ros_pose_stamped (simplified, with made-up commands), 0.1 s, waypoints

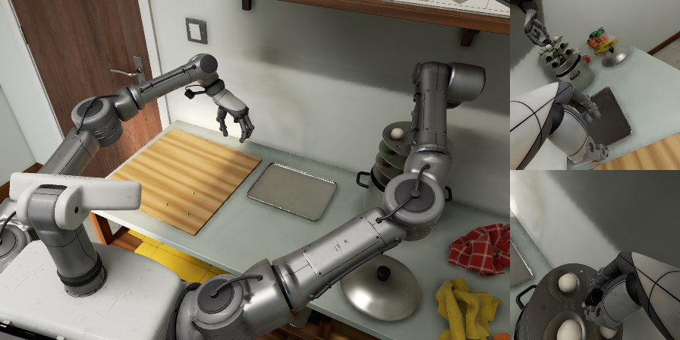R 746 -579 1156, 0 0 -100, 98 18 0, 15, tips 16 33 134, 25 66 135, 6 64 135, -11 47 60. L 741 -38 1048, 0 0 -100, 13 99 0, 45, tips 14 -20 134, 26 -82 135, 7 -82 135, -11 -43 71. Base. Camera -237 -385 1768, 74 21 -64, 27 -96 -1
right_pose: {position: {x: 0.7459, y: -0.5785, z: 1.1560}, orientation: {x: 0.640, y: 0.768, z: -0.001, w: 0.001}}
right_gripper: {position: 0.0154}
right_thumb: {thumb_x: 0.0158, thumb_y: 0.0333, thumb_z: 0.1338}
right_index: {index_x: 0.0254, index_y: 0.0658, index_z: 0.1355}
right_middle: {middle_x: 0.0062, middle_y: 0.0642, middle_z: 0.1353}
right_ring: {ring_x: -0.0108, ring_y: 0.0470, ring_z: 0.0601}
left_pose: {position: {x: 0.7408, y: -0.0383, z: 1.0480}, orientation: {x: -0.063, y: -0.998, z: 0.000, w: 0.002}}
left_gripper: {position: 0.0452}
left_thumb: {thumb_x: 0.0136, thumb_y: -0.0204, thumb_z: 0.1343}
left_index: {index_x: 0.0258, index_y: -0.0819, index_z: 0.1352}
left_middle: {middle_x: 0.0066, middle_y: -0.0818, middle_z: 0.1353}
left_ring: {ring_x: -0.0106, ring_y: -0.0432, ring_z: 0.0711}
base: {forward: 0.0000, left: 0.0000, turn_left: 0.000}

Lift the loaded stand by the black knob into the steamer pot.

right_pose: {position: {x: 0.7450, y: -0.5782, z: 1.1567}, orientation: {x: 0.638, y: 0.770, z: 0.000, w: 0.003}}
right_gripper: {position: 0.0010}
right_thumb: {thumb_x: 0.0158, thumb_y: 0.0524, thumb_z: 0.1277}
right_index: {index_x: 0.0236, index_y: 0.0550, index_z: 0.1319}
right_middle: {middle_x: 0.0064, middle_y: 0.0542, middle_z: 0.1305}
right_ring: {ring_x: -0.0108, ring_y: 0.0471, ring_z: 0.0602}
left_pose: {position: {x: 0.7397, y: -0.0375, z: 1.0490}, orientation: {x: -0.066, y: -0.998, z: 0.003, w: 0.000}}
left_gripper: {position: 0.0455}
left_thumb: {thumb_x: 0.0140, thumb_y: -0.0202, thumb_z: 0.1344}
left_middle: {middle_x: 0.0066, middle_y: -0.0822, middle_z: 0.1352}
base: {forward: 0.0003, left: 0.0005, turn_left: 0.001}
